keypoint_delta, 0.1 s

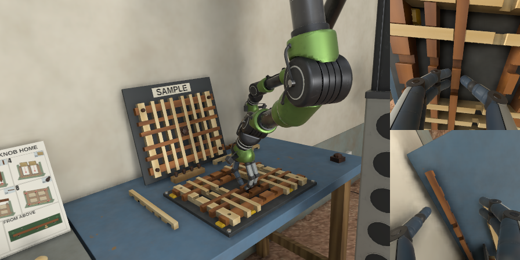R 283 409 1501, 0 100 0, 35 0 -94, 90, tips 0 -54 146, 12 53 147, -12 53 147. L 144 455 932, 4 100 -2, -61 4 79, 17, tips 0 19 145, 12 -15 146, -12 -15 146. Base. Camera 494, -2 25 97, 100 8 0

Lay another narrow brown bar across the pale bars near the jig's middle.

R500495500499501504502500495t500500500i500500500m500500500 L485471497495501501505500497t500502500i500497500m500496500 B500500500
